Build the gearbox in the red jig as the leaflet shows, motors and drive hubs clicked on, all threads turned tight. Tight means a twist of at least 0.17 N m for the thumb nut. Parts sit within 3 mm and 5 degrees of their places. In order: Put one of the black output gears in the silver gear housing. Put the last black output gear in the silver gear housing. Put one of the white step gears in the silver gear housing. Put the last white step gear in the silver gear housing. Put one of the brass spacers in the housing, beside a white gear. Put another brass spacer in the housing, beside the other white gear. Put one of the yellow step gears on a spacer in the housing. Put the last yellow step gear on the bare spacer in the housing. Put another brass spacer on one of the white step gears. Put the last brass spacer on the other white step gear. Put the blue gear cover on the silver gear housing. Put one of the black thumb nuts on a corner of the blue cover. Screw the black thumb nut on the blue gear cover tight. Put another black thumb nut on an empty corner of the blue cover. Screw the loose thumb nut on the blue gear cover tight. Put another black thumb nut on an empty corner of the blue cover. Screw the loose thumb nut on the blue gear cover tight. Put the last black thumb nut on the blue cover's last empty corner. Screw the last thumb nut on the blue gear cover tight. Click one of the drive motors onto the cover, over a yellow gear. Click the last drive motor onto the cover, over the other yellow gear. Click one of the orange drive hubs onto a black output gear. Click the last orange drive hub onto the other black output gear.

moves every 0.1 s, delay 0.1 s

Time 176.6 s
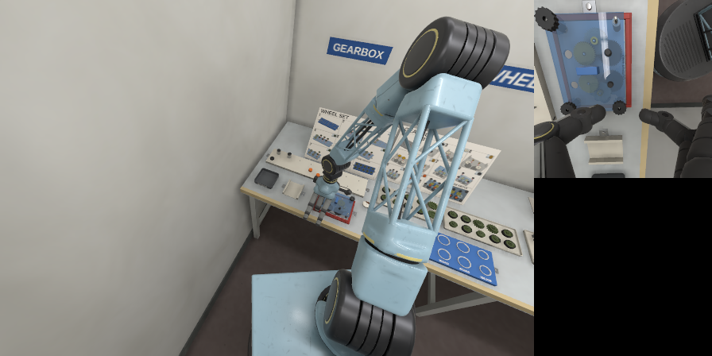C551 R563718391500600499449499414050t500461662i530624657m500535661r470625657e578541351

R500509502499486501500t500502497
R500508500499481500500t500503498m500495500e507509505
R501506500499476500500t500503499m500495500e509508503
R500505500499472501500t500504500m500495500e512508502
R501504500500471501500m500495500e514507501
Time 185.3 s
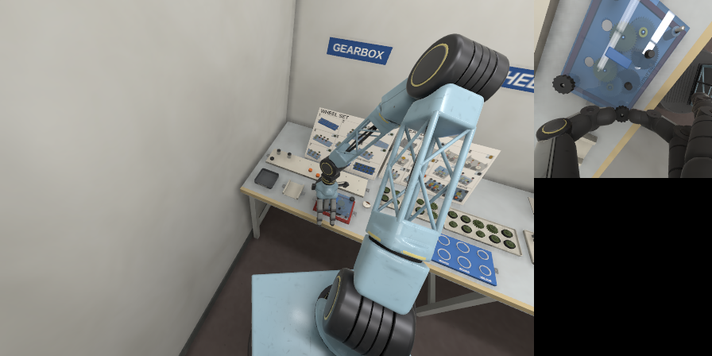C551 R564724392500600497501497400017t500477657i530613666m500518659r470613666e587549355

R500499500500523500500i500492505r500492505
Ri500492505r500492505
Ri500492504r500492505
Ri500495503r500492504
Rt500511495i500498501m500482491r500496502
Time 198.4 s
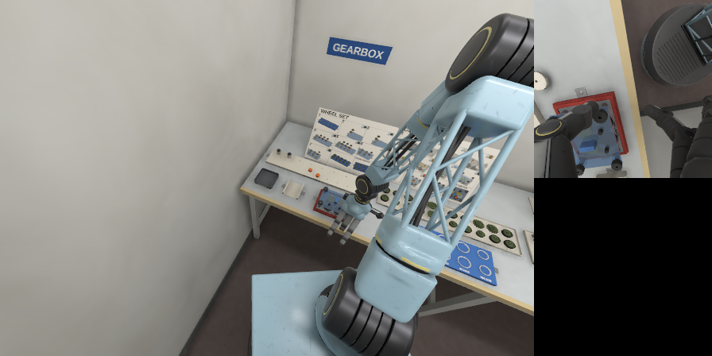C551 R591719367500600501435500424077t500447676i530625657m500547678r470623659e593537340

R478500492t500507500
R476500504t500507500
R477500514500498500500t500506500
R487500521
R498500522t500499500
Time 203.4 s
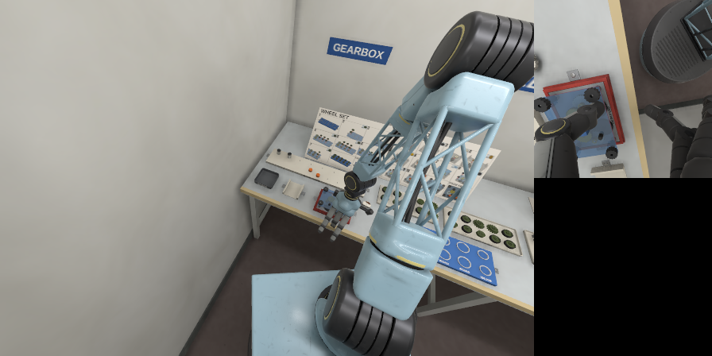C551 R583719372500600500435500424067t500457675i530625657m500547678r470623659e585537345

R526500502t500492501
R518501497t500494500
hold
R500500500t500500499
Rt500502500
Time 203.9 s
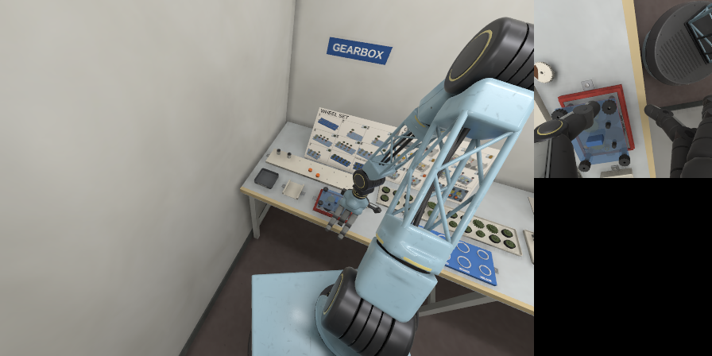C551 R590719373500600500435500424076t500449676i530625657m500547678r470623659e594539341

R501499498
R502499489
R502499481
R499499477
R492500478
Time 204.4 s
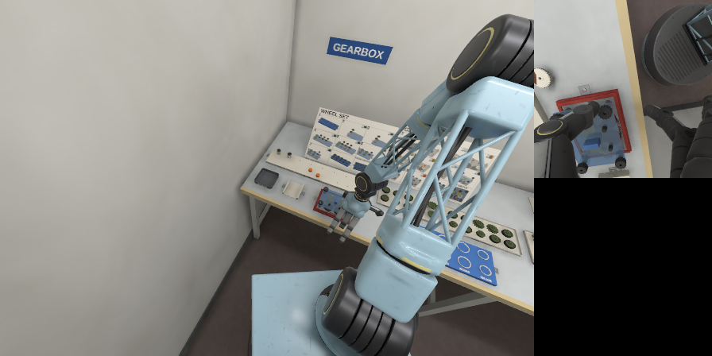C551 R591718368500600500435500424076t500448676i530625657m500547678r470623659e593538340

R483501484499500500500t500504500
R477501492t500506500
R476500505t500507500
R478501516
R487501523
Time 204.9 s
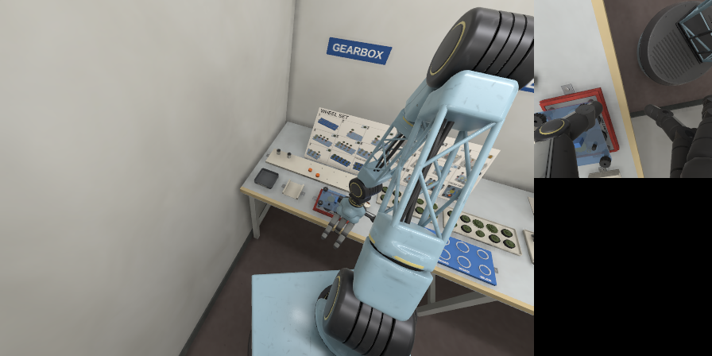C551 R584718363500600500433500425071t500453676i530625657m500547678r470623659e584536343

R499501522t500498500
R510500519t500497500
R518500514t500494500
R523500505t500493500
R524501495t500492501
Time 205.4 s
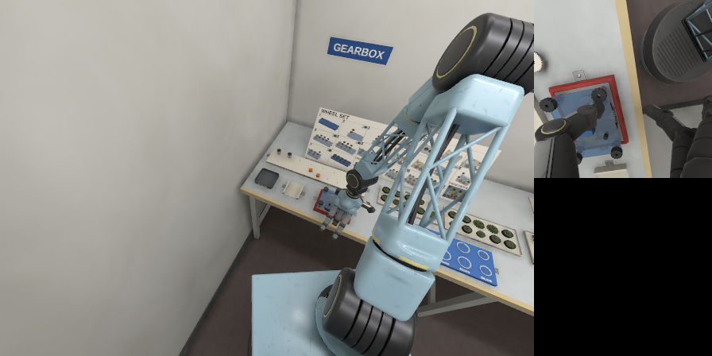C551 R585718373500600500436500424069t500455675i530625657m500547678r470623659e589538343

R519501484t500494501
R510501478
R500500475
R494500476t500502500
R494500485t500503500
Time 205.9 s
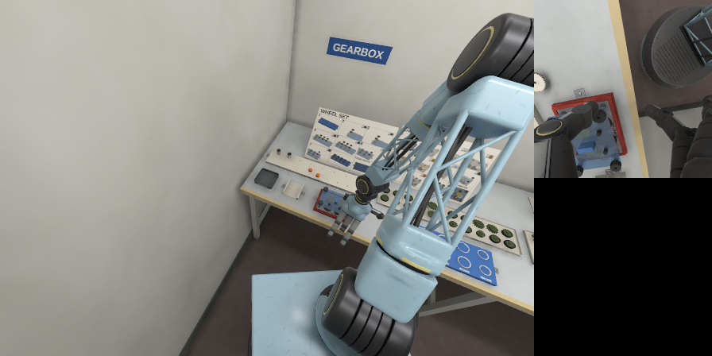C551 R591718365500600500435500424078t500446676i530625657m500547678r470623659e593537340

Rt500504499
hold
R500500500
R499499500t500501500m500498498r500502498
R499495500t500504496m500495493
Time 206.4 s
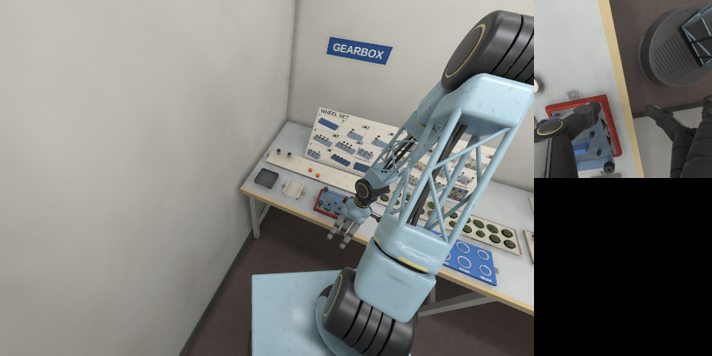C551 R589718362500600500435500424074t500450676i530625657m500547678r470623659e590536340

R501492501t500506493m500495493
R503492508t500506493m500496493
R505495517t500505493m500496493e510500494
R508499526t500504493m500496493e512505499
R508502528t500504494m500496493
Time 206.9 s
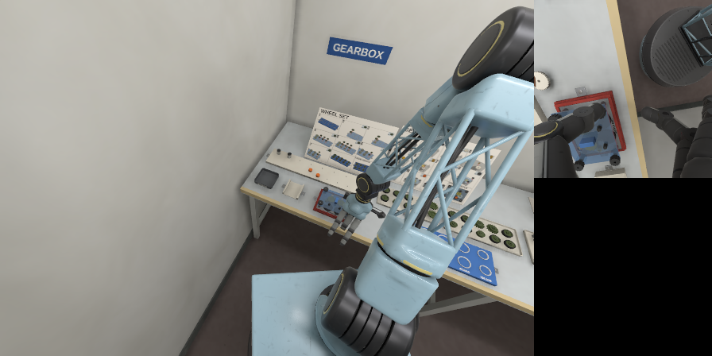C551 R591715367500600500435500424058t500458668i530625657m500539668r470622660e593535337

R508505526t500502495m500496493
R506508521500500501500t500501496m500496496
R504510512500497501500t500501497m500495498
R502510505500493501500t500502497m500496500
R501509501499487500500t500503498m500495500
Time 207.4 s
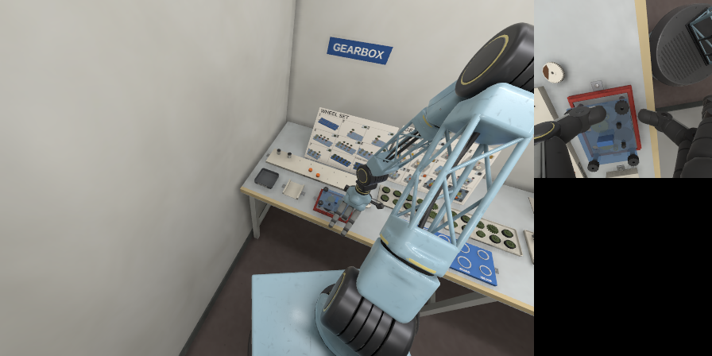C551 R594719377499600499437499422047t500462659i530625657m500532660r470622660e599541339

R500508500499481500500t500504499m500495500
R500506501499476501500t500504500m500495500
R501505500499473501500m500495500
R501504500500471501500t500503500m500495500
R500503500500471500500t500506500m500495500
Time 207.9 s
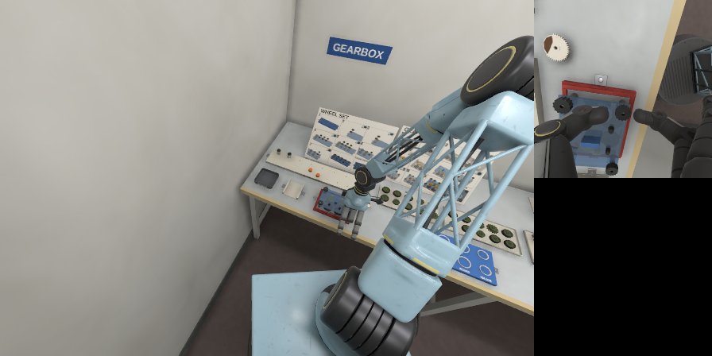C551 R594722377499600496472496404036t500467658i530625657m500525660r470622660e606545340

R500502499500473500500m500495500
R500501500500476500500t500505500m500495500
R500500500500481500500t500504500m500500499
R500500500500486500500t500504500m500501500
R499500500500492500500t500504500
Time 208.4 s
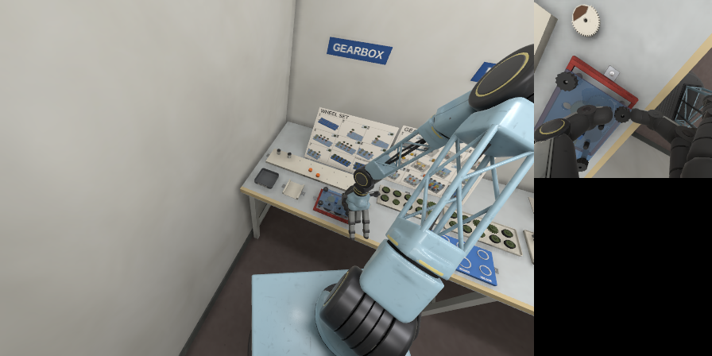C551 R594723377501600496514496401025t500473658i530625657m500521660r470622660e611548339

R500500500t500505500
Rt500505500
hold
Rt500502498i500499501m500495498
Rt500507495i500494505m500485493r500499500
Rt500512492i500493506m500478487r500496504
Rt500514492i500492506m500477487r500493506
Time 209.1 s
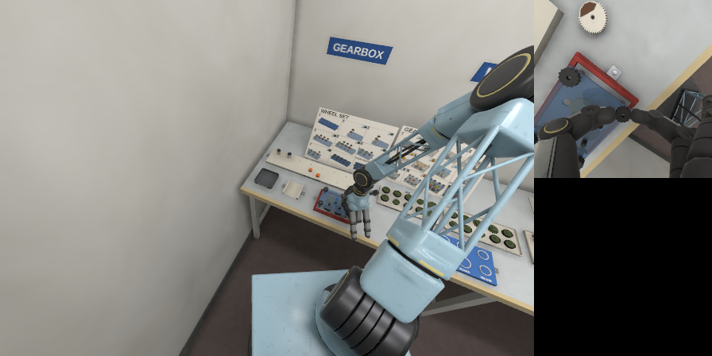C551 R594723377501600496519496402020t500478658i530623658m500520660r470621660e611548338

Rt500515492i500492506m500477487r500493505
R500499500501501500500i500492506r500493505
R500499500501506500500i500492505r500493505
R500499500500513500500i500492505r500493505
R500499500499522500500i500492505
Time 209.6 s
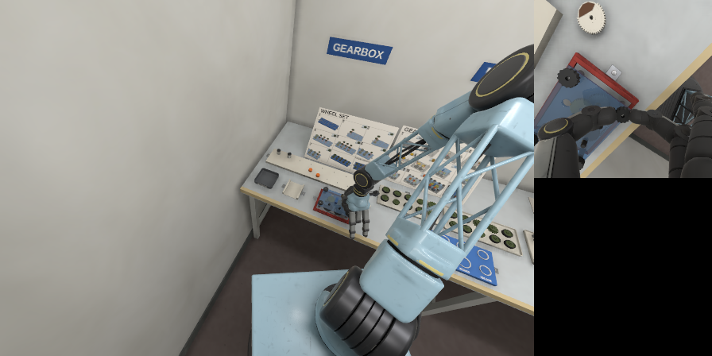C551 R594723377501600497516497401017t500479657i530611667m500519659r470611668e611548339

R500499500500529500500i500492505r500498501
R499499500500533500500i500492505r500501499
R499499500500534500500i500491504
R500499500500534500500
R499499500500532500500
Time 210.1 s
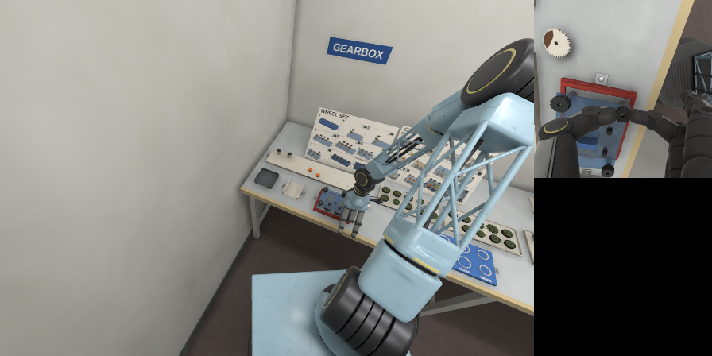C551 R594723377499600497466496406017t500479657i530599674m500519659r470603673e606546341

R499499500500520500500
hold
R499499500500501500500
hold
hold
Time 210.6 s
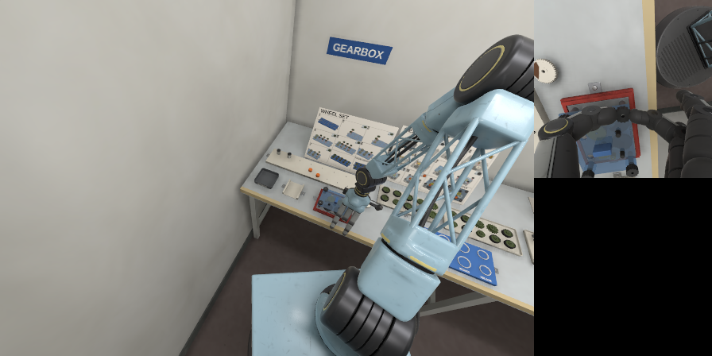C551 R594723377498600498439497421017t500479657i530595675m500519659r470603673e604545342

R499499501500505500500
R499499501500513499500
R499499501500525499500
R499499501499535500500
R499499501500540500500
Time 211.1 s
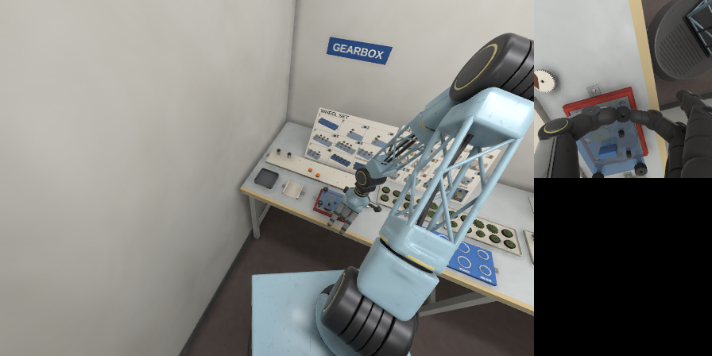C551 R594723377498600498426497433017t500479657i530595675m500519659r470603673e601545343

R499499501500539500500
R499499501500525499500
R500499501500510500500
hold
hold
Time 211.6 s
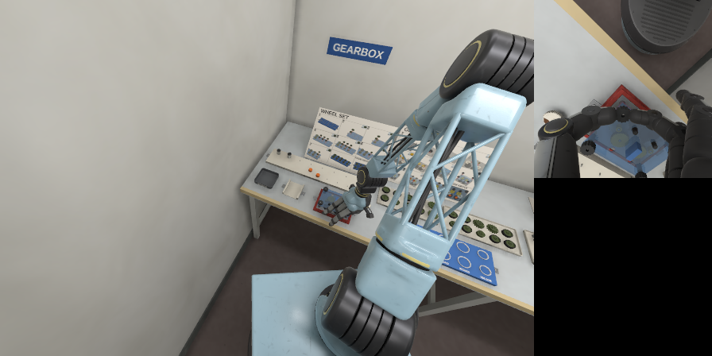C551 R594723377497600499403497478017t500479657i530595675m500519659r470603673e597544345

R499499501500498500500t500511494i500499501m500482491r500503498
Rt500504498i500500501m500493497r500501499
R499499501500498500500t500499500i500500499m500499500r500501500
R499499501499498500500i500500499m500501500
R500500501499494500500
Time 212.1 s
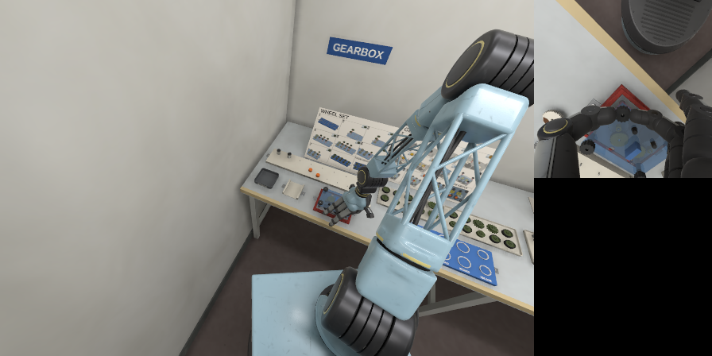C551 R594723377496600500403496476019t500477658i530595676m500520660r470601675e597544344

R500500501500486500500t500500499i500501500m500501499
R500500500500472500500t500498499i500504499m500503499r500502499
R500500499500459500500t500495500i500512494m500505500r500509494e508502497
R500500499500453500500t500495500i500519489m500505500r500513491
R500500499500452500500i500520488m500503500r500508494
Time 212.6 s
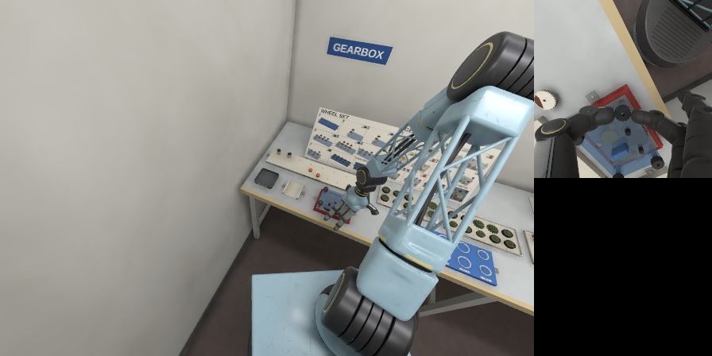C551 R594723377497600498418496443025t500475657i530599674m500523659r470607671e600544343

R501500499500452500500t500499500i500516489m500501500r500512490
R501500500501452500500i500510492
R500500500500452501500i500506495r500510492
R500500500500455501500i500504496
R501500500500472500500i500503498r500505496
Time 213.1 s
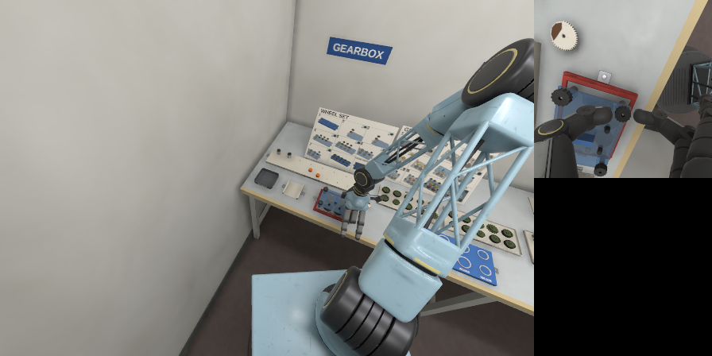C551 R594723377500600496491496400031t500472657i530622659m500526660r470616664e609547340

Rr500505496
R499500500500499500500r500503497
Rr500503497
Rr500503497
Rt500502500m500499500r500503497
